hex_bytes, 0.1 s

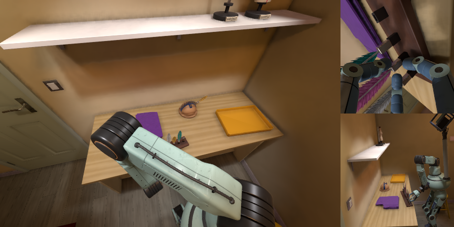R -176 782 303, -39 59 71, -62 41 -67, 21, tips 0 -19 146, 16 9 146, -16 9 146. Base. Camera 834, 0 76 66, 100 0 0

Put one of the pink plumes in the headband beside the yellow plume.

7FE7FE827800800800DAD800800800800800800800800800800800800
